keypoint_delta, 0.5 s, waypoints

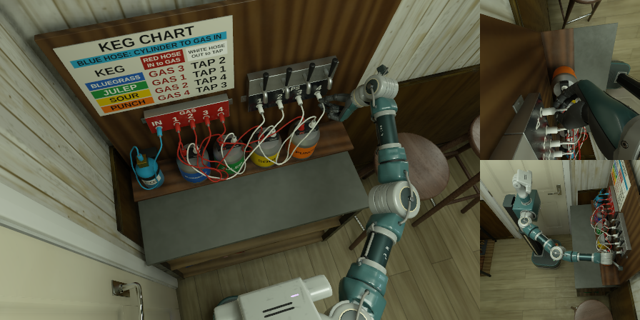R 286 933 656, -80 39 45, 31 92 -24, 2, tips 12 39 123, 24 57 125, 6 55 126, -10 42 59, -22 41 54. Base. Camera 2057, 0 91 42, 100 0 0

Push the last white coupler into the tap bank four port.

R498500503492481504505518495t503489501i500509500m500510499r500497505l500498505 B500500501
